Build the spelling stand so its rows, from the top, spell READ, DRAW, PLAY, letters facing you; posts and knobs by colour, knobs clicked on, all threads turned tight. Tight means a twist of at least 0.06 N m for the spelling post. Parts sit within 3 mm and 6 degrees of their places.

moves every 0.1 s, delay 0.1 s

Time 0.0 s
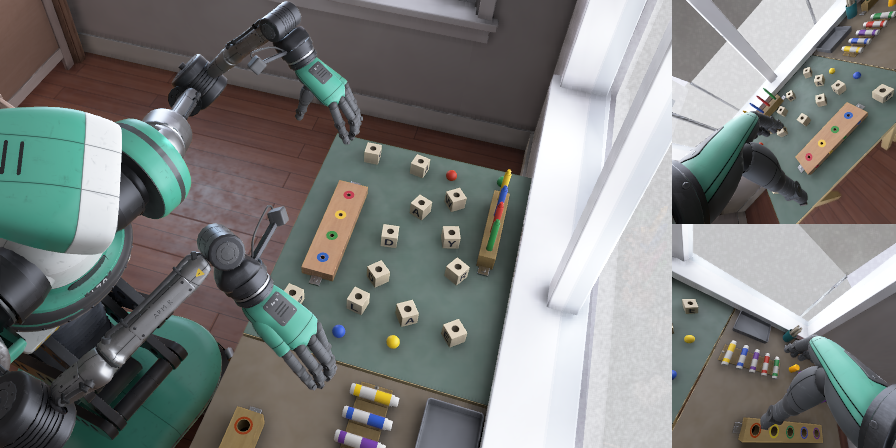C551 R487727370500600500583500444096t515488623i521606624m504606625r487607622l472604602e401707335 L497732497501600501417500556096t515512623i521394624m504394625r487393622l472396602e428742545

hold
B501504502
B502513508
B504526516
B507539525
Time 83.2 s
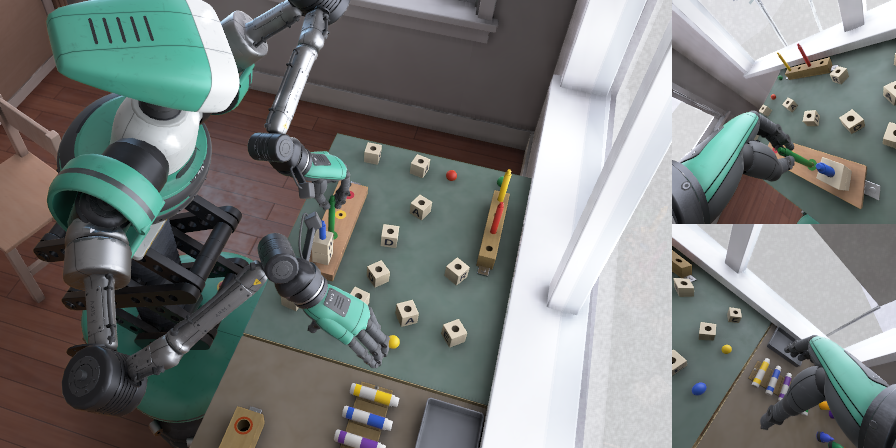C551 R506746386500600500595500469096t515488623i521606624m504606625r487607622l472604602e414736362 L501755468504600501411504454006t515464624i524443626m506443625r490459561l479460555e495679533

L501503501
L500505501
L499505501
L499504500
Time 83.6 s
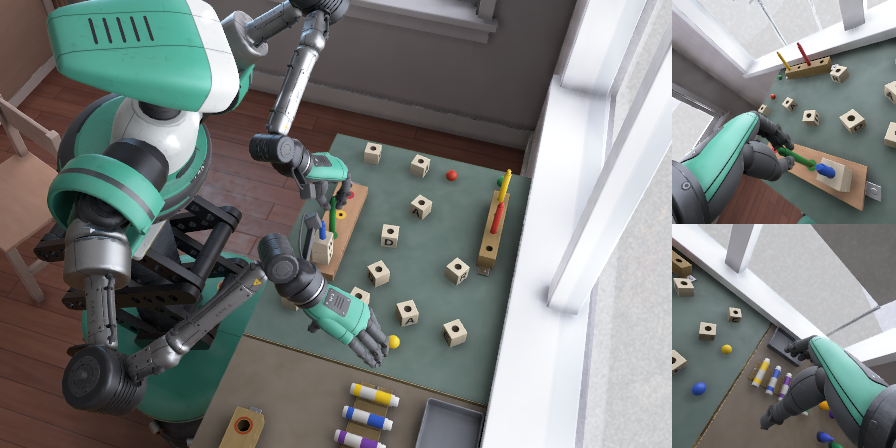C551 R506746386500600500595500469096t515488623i521606624m504606625r487607622l472604602e414736362 L501757468504600501411504454006t515464624i524443626m506443625r490459561l479460555e496680532

L500501500
hold
hold
L500497500
L500495499
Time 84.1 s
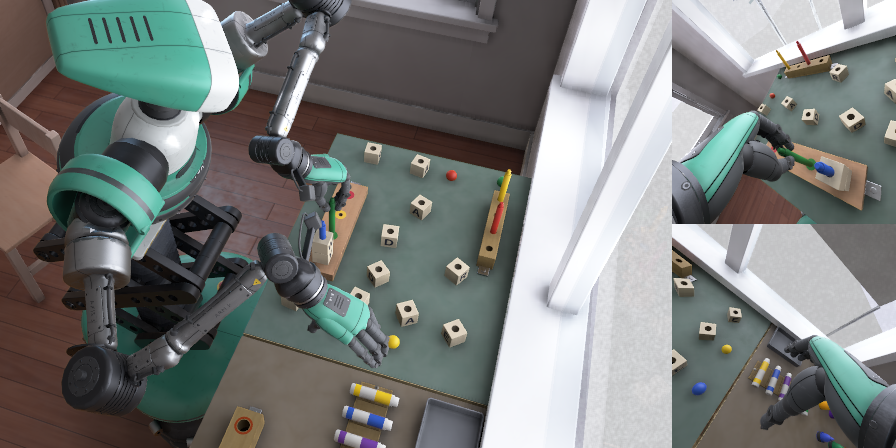C551 R506746386500600500595500469096t515488623i521606624m504606625r487607622l472604602e414736362 L501757468504600501411504454006t515464624i524444626m506443625r490459561l479460555e496680532

L500495499500499499500
hold
hold
hold
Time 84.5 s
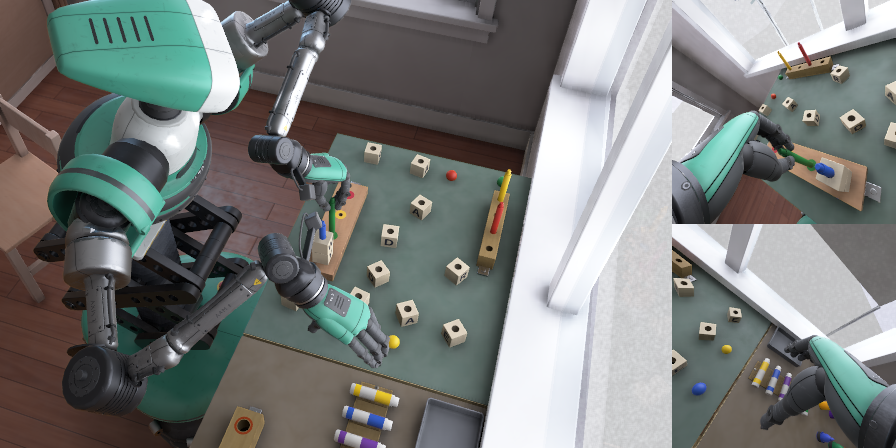C551 R506746386500600500595500469096t515488623i521606624m504606625r487607622l472604602e414736362 L501756468505600501412505453006t515464624i524444626m506443626r490459561l479460555e495680532

hold
L500500502
L501501503e499498503
L501502503e499498502
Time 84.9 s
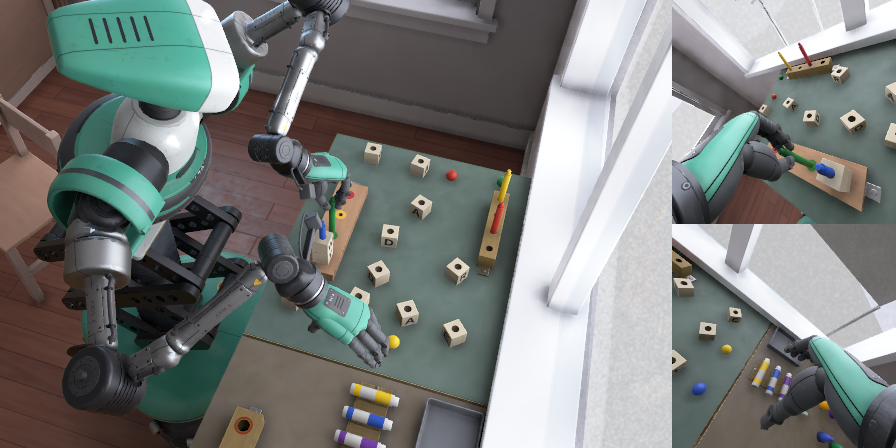C551 R506746385500600500595500469096t515488623i521606624m504606625r487607622l472604602e414736362 L501756468505600501412505453006t515464624i524444626m506443626r490459561l479460555e495679532

L500503502
L500504500
L500506500
hold
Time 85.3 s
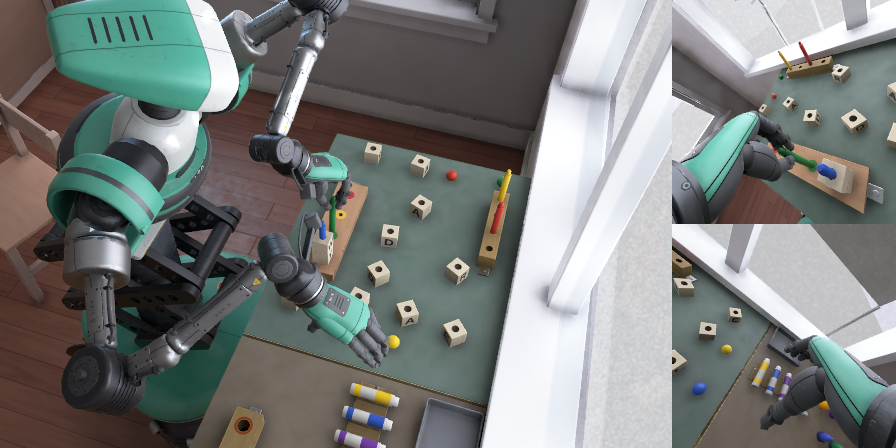C551 R506746386500600500595500469096t515488623i521606624m504606625r487607622l472604602e414736362 L502757468505600501412505453006t516464624i524444625m506443625r490459561l479460555e495679532

hold
hold
L499496500
L500491500
L501486503
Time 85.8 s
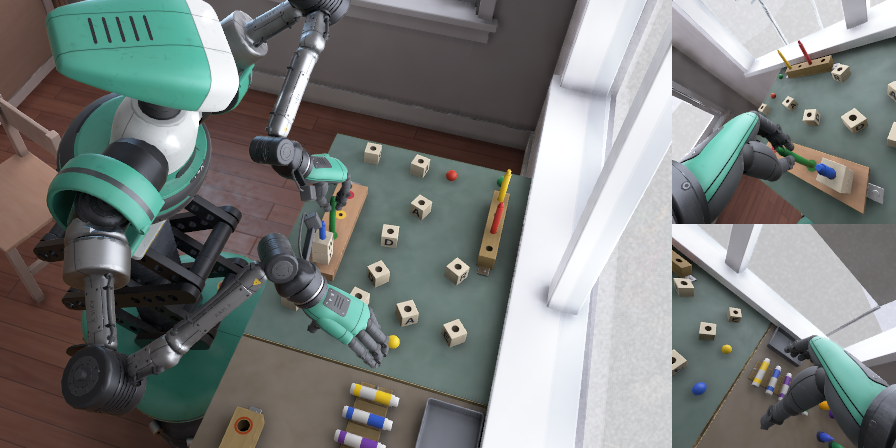C551 R506746386500600500595500469096t515488623i521606624m504606625r487607622l472604602e414736362 L501757469505600501412505453006t516464624i524444625m506443625r490459561l479460555e495680532

L502485507
L502488509
L502493508
L502497505
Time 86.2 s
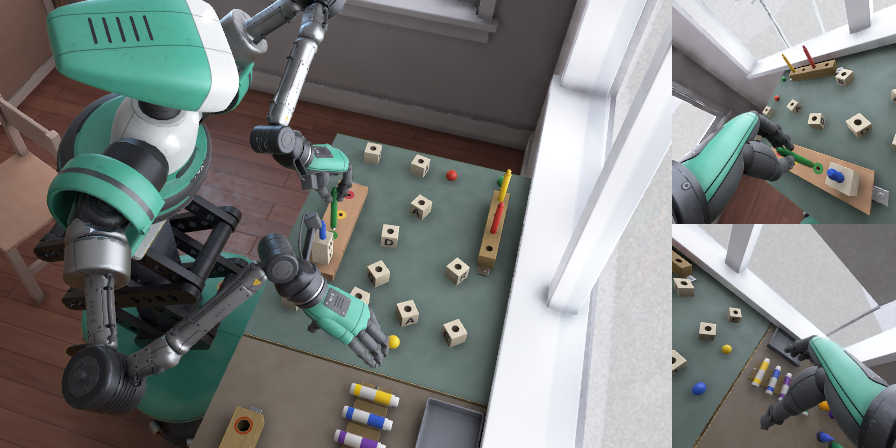C551 R506745386500600500595500469096t515488623i521606624m504606625r487607622l472604602e414736362 L502752471505600501412505453006t516464624i524444625m506443625r490459561l479460555e494678537

hold
hold
hold
L498504495501500500500
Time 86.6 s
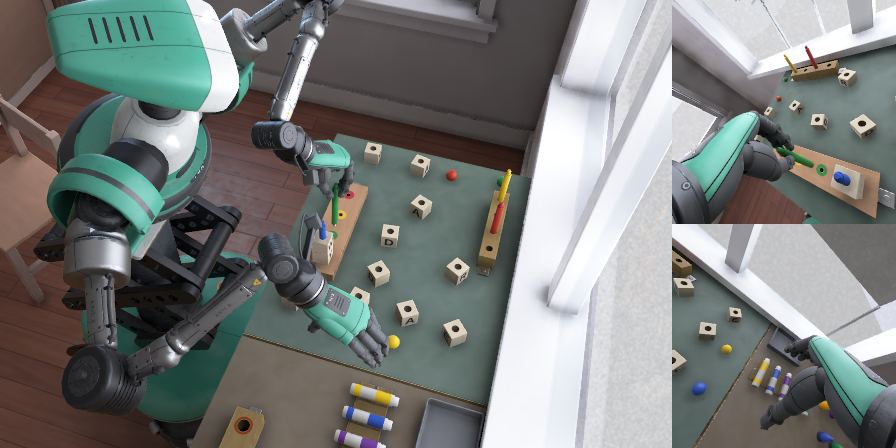C551 R506746385500600500595500469096t515488623i521606624m504606625r487607622l472604602e414736362 L503751472505600501412505453006t516464624i524444625m506443625r490459561l479460555e494678538

L496508490502500500500
L495510488503500500500
L496509490
L497506495
